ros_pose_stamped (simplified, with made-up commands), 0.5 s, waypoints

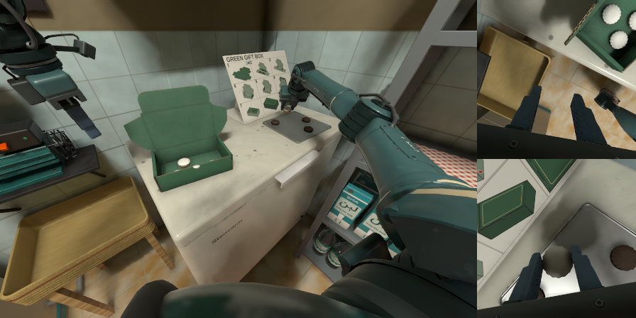R 678 -563 68, 52 -28 -81, -47 -88 0, 38. L 542 132 180, 14 -5 -99, -88 -46 -10, 40. Base. Camera 107 -36 350, 70 -33 -63, -43 -90 0
right_pose: {position: {x: 0.6781, y: -0.5625, z: 0.0676}, orientation: {x: 0.923, y: -0.231, z: 0.298, w: 0.077}}
right_gripper: {position: 0.0376}
left_pose: {position: {x: 0.5416, y: 0.1320, z: 0.1800}, orientation: {x: -0.852, y: 0.518, z: -0.071, w: 0.015}}
left_gripper: {position: 0.0401}
base: {forward: 0.0000, left: 0.0000, turn_left: 0.000}

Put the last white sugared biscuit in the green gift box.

right_pose: {position: {x: 0.6016, y: -0.3928, z: 0.0894}, orientation: {x: 0.946, y: -0.114, z: 0.302, w: 0.041}}
right_gripper: {position: 0.0353}
left_pose: {position: {x: 0.5416, y: 0.1318, z: 0.1798}, orientation: {x: -0.852, y: 0.518, z: -0.071, w: 0.015}}
